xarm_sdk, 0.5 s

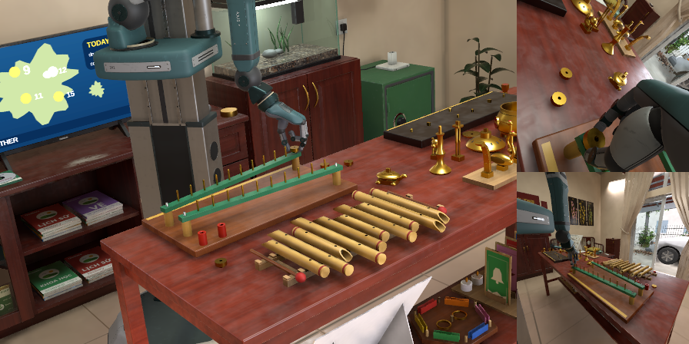R 41 452 871, 0 0 -100, -1 100 0, 11, tips 12 28 124, 18 63 125, 7 44 73. Base. Camera 1891 1069 1551, -87 -34 -36, -33 94 -10
arm.set_servo_cartesian([40.7, 452.4, 871.5, -179.9, 0.0, -179.4])
arm.set_gripper_position(95)
arm.move_thumb(12.4, 27.9, 124.4)
arm.move_index(17.8, 63.3, 125.4)
arm.move_middle(6.8, 43.9, 73.4)
base.move(0.0, 0.0, 0.0)

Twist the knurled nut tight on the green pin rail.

arm.set_servo_cartesian([40.8, 452.3, 872.0, -179.9, -0.1, -179.4])
arm.set_gripper_position(183)
arm.move_thumb(12.6, 21.6, 124.4)
arm.move_index(17.9, 69.9, 125.4)
arm.move_middle(6.8, 43.9, 73.0)
base.move(-0.1, 0.0, 0.0)
